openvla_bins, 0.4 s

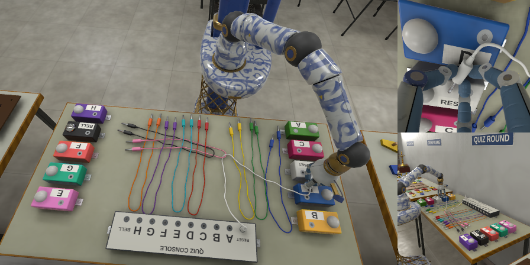R 421 185 809, -2 50 87, -92 -35 18, 15, tips 0 -17 146, 13 8 145, -12 9 145. Base. Camera 844, 3 -49 -87

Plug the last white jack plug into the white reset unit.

128 116 110 119 127 118 1 128 128 128 128 128 128 127 127 128 128 128 128
